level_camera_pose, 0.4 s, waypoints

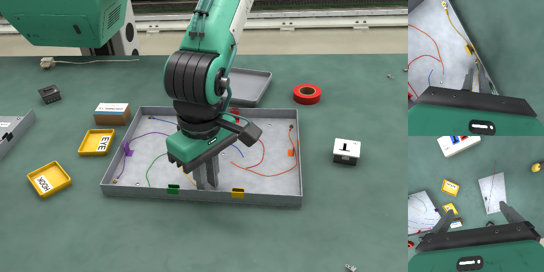R -450 271 576, 0 100 0, -97 0 25, 110. L -34 470 470, 0 100 -1, -74 0 -67, 14. Camera 490, -5 61 79, 100 8 0
R387568394500600500403500525110 L492618368500600499426500433014

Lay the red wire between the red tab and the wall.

L493610370500600499424500435014
